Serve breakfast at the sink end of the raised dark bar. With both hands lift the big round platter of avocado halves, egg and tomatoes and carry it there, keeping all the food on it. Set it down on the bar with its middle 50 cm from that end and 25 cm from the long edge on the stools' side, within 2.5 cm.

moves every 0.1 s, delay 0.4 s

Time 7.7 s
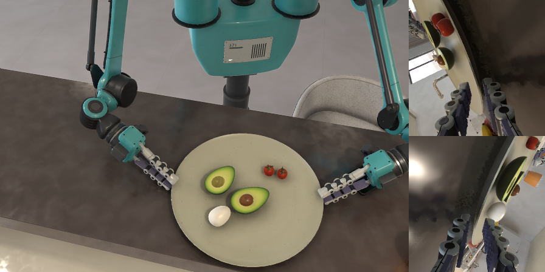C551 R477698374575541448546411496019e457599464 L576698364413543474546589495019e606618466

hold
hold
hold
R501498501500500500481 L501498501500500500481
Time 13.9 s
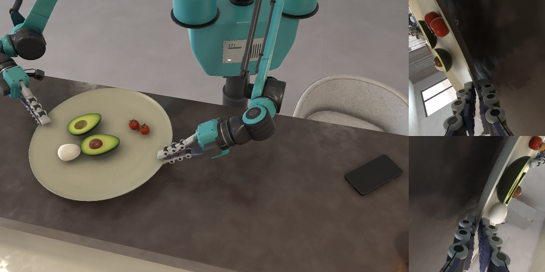C551 R385693420561541432543411485005e419606499 L473693389410544495544588484005e556605470

L502503502
L502500502
R500498502
R500497502500501498500
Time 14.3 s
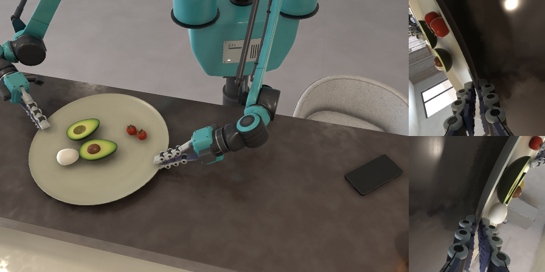C551 R384698421561542432543411484005e417609499 L472699389410544495544588484005e555608469

hold
hold
R500498502501500500513 L502499501502500500513
R499497503 L504498501
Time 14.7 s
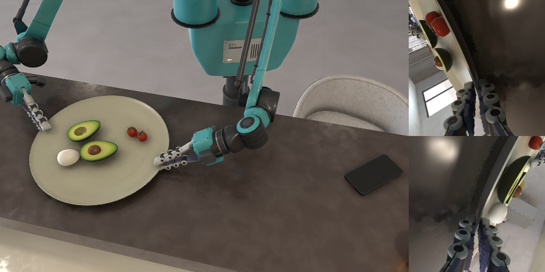C551 R384700421560541431543411486005e417610499 L472700389410543495543589483005e555610469

hold
hold
hold
hold
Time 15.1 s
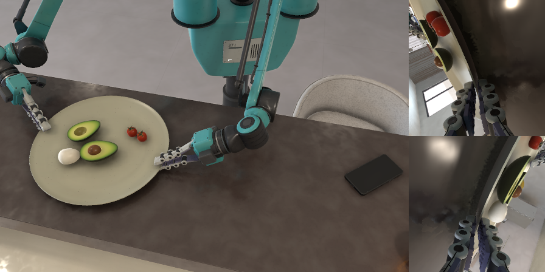C551 R384700421560541431544411486005e417610499 L472700389410543495543589484007e555610468

L501498502
hold
hold
hold
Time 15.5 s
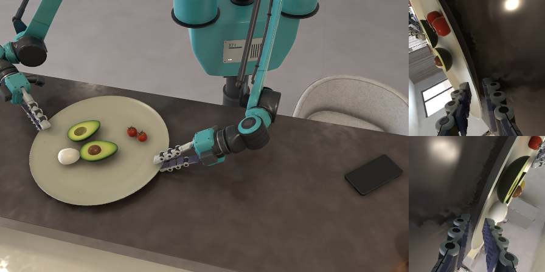C551 R383700422560541432543411485019e417610499 L473700389410543495543589485019e555610468

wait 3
R501497502
hold
hold
R498496506 L506496501
R494493510 L512493502
R489490516 L519489502
R486487519 L524486503
R484485521 L527484503
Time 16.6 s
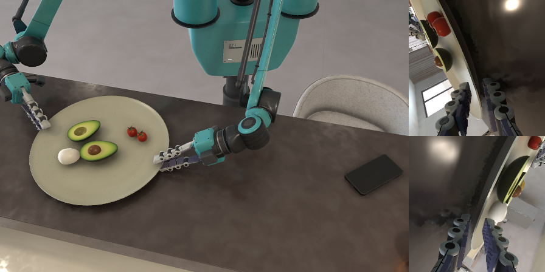C551 R384699422560541432543411485019e417610499 L473700390410543495543589485019e555610468

R483482521 L528482503
R483477521 L527477502
R484472521 L527472502
R485464520 L525464503
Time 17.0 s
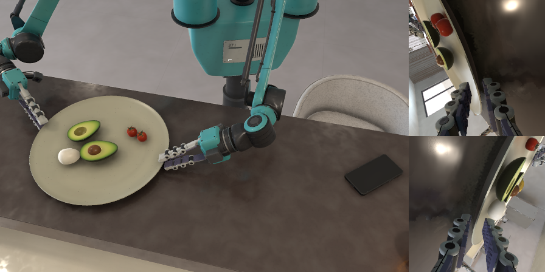C551 R380697426560541432543411485019e416609503 L479697390410543495543589485019e559606469

R486459518 L523458503
R489455516 L519455503
R491455513 L516455502
R495462509 L511462502
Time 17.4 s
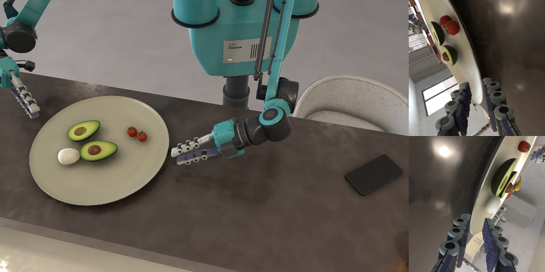C551 R375691432560541432543411485019e415607506 L486691390410543495543589485019e562601470

R497470506 L508471502
R499482503 L504482502
R500490502
hold
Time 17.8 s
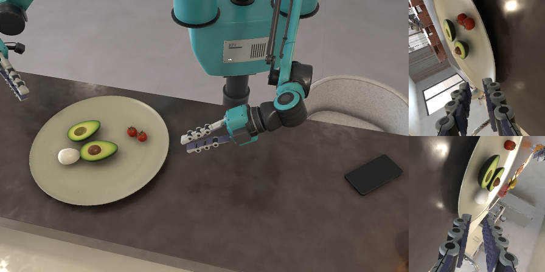C551 R370678437560541432543411485019e417600510 L493678391410543495544589485019e566591475

hold
hold
hold
hold
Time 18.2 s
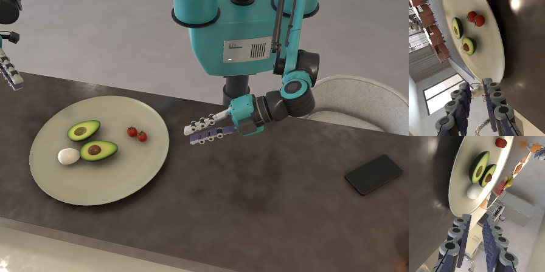C551 R369671438560541432544411485019e419597511 L494671391410543495543589485019e568587478

hold
hold
hold
hold
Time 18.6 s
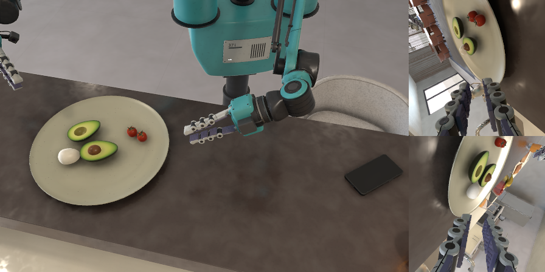C551 R369671438560541432543411485019e419596511 L494671391410543495543589485019e568587478

hold
hold
hold
hold
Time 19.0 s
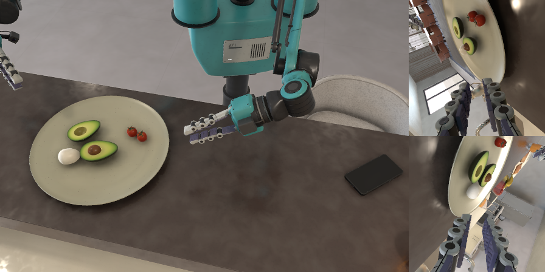C551 R369671438560541432543411485019e419596511 L494671391410543495543589485019e568587478

done
